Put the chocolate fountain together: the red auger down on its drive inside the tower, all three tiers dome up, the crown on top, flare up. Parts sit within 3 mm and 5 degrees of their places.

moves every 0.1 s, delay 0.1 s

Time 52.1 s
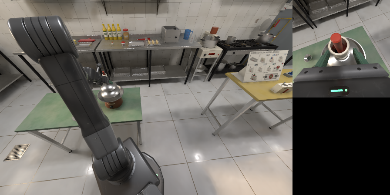C547 R416629413512577563598500482072e438521317

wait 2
R499491492
R497483485
R493484482
R487492481
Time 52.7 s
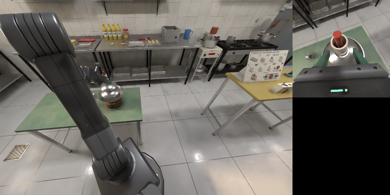C547 R415625409512577563598500482072e439519313

R477500478498498500500
R466506473496496500500
R458511473494494500500
R454515477492493500500
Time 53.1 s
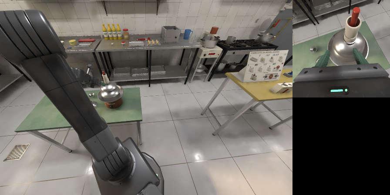C547 R404626399509579561599499486072e436518307

R454521485492493501500
R454527493492492501500
R457533501491492500500
R461537505491492500500
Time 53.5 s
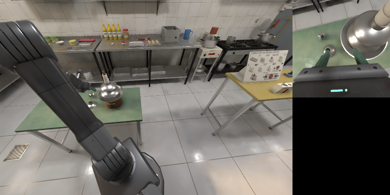C547 R384636394503586551600498497072e425523309

R466540507492492501500
R469541507492492501500
R473541507493493501500
R478540506494494501500
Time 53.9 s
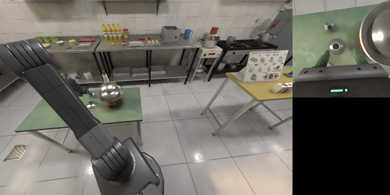C547 R369654396498592540600499509072e411535319

R487532504495496501500
R494522503497497501500
R498510502
hold
